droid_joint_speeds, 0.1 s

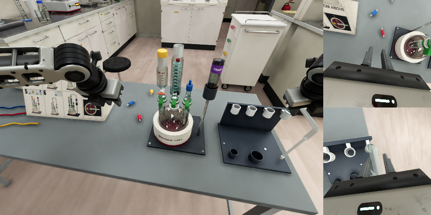R joints 105 59 -113 99 64 -81 42, 520 -391 197, 33 -41 -85, -3 -91 42, 33. L joints 99 60 -101 121 67 -71 64, 471 225 203, 47 -2 -88, -3 -100 0, 24. Torso joints 396. Base. Head 8 42. Camera 123 12 515, 74 10 -67, 14 -99 0

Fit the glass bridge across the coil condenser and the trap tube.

[0.00, 0.00, 0.00, 0.00, 0.00, 0.00, 0.00, 1.00, 0.00, 0.00, 0.00, 0.00, 0.00, 0.00, 0.00, 0.78, 0.000, 0.000, 0.000, 0.00, 0.00, 0.00]
